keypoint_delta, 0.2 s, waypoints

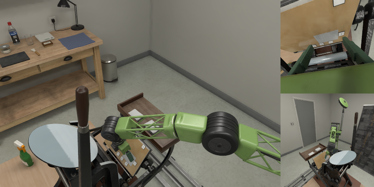R -80 988 729, 20 97 16, 61 0 -79, 92. Base. Camera 2006, 0 62 78, 100 0 0

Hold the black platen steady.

R500502500500500500500500500 B500500500
